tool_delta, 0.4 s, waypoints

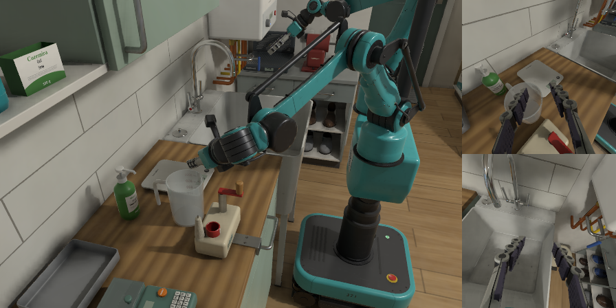R 186 492 1617, -67 72 18, 26 1 96, 60. L -97 544 794, -41 60 69, 80 -13 59, 48. Camera 1089, -1 56 83, 100 2 0

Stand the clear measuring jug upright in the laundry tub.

R499503499499500500500 L484409497509472508501
